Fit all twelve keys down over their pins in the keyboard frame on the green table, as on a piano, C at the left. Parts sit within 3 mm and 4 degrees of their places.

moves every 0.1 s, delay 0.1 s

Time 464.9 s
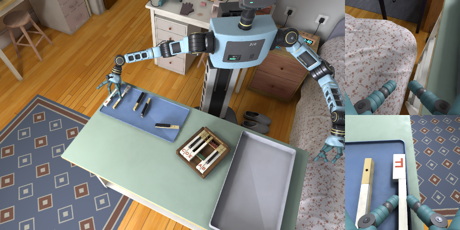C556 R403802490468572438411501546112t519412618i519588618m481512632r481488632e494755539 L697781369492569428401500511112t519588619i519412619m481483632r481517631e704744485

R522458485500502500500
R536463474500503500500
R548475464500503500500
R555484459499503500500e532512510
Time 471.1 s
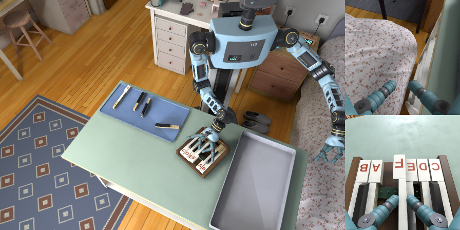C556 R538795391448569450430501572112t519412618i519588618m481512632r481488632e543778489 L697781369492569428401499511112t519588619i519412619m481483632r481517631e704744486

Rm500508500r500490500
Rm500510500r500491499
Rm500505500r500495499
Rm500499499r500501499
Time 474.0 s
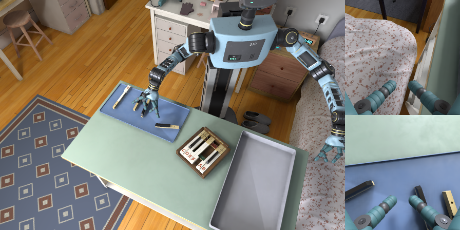C556 R461789453469583453415499553112t519412618i519588618m481517631r481483631e515764542 L697781369492569428401499511112t519588619i519412619m481483632r481517631e704744485

R442499550503496498500
R442499549504495498500e478479512
R442499550504496498500e477481507
R442500549504495498500e477490497
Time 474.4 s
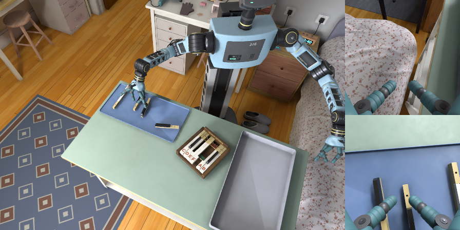C556 R442789469475585455413500549112t519412618i519588618m481517631r481483631e509758547 L697781369492569428401499511112t519588619i519412619m481483632r481517631e704744485

R444503549503496498500e478494492
R450509543503496498500e479496490
R459515537503497499500e481494492
R472518525
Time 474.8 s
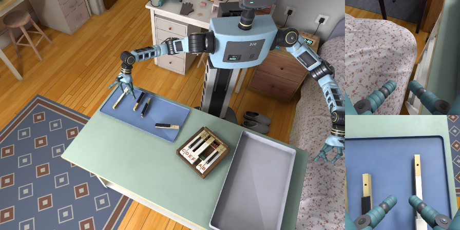C556 R424790483480587456410501544112t519412618i519588618m481517631r481483631e502755545 L697781369492569428401500511112t519588619i519412619m481483632r481517631e704744485

R484517515502499500500
R494512507
hold
hold
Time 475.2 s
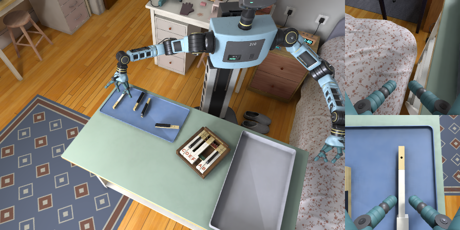C556 R418795488481588457409501542112t519412618i519588618m481517631r481483631e498754544 L697781369492569428401500511112t519588619i519412619m481483632r481517631e704744485

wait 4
R501500501
hold
hold
R502504501
R503509501
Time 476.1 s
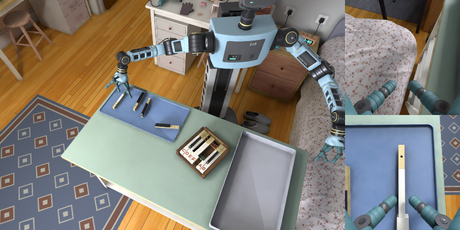C556 R419796488480588458409500542112t519412618i519588618m481517631r481483631e498754544 L697781369492569428401500511112t519588619i519412619m481483632r481517631e703744485

R503515502
R502518502
R501517502
R501514501
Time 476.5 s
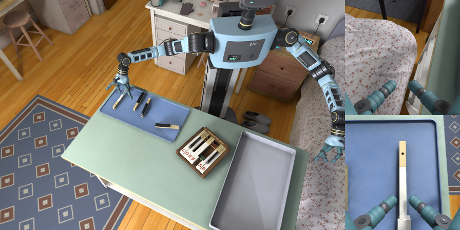C556 R419800489480588458409500543112t519412618i519588618m481517631r481483631e500755543 L697781369492569428401500511112t519588619i519412619m481483632r481517631e703744485

R500510501
R500507501
R500504501
hold
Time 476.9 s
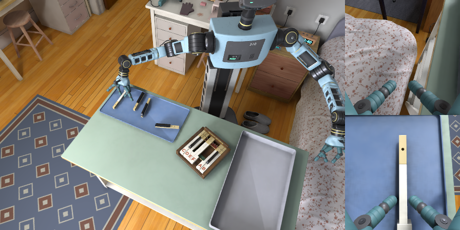C556 R419804489480588458409500543112t519412618i519588618m481517631r481483631e500756543 L697781369492569428401500511112t519588619i519412619m481483632r481517631e703744485

hold
hold
Rm500492500r500508500
Rm500488498r500512498
Rm500489498
